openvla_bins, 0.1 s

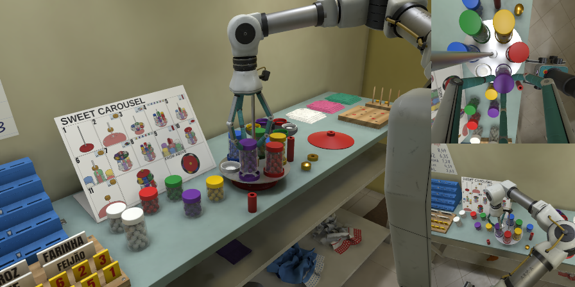R 88 -3 893, 7 91 41, 24 39 -89, 43, tips 0 -26 199, 25 15 199, -24 15 200. Base. Camera 527, -6 -91 -41

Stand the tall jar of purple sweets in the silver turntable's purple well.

129 131 129 128 128 128 41 128 128 128 128 128 128 128 128 128 128 128 128
